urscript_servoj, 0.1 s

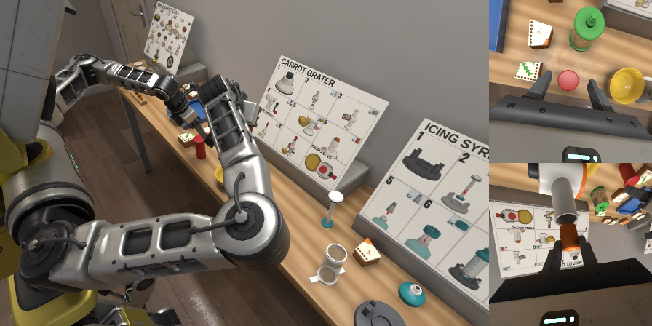R joints 112 42 -90 110 80 -64 45, 513 -74 1152, 61 35 -71, -50 87 0, 32. L joints 95 49 -96 111 70 -75 -115, 502 192 978, 42 0 -91, 0 -100 0, 68. Torso joints 412. Base. Camera 132 -565 1558, 45 59 -67, 79 -61 0
servoj([1.9464, 0.7344, -1.5666, 1.9201, 1.3971, -1.1166, 0.7784]) # right
rq_move(180) # right
servoj([1.6658, 0.8601, -1.6820, 1.9315, 1.2275, -1.3103, -2.0096]) # left
rq_move(97) # left
set_torso([0.412])
set_base([0.000, 0.000, 0.0000])

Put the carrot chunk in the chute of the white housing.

servoj([1.9278, 0.7410, -1.5742, 1.9360, 1.3712, -1.1047, 0.7921]) # right
rq_move(255) # right
set_base([0.000, 0.000, 0.0001])
